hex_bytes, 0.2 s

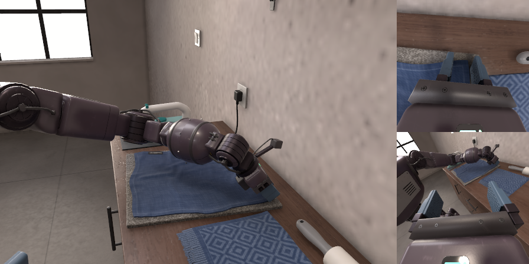R -214 230 225, 24 7 97, 97 8 -24, 94. L 202 495 751, 64 76 10, 15 0 -99, 37. Camera 1395, 0 39 92, 100 -1 0

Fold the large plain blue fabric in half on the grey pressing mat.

8008008008008008000007D88018318008008009A8
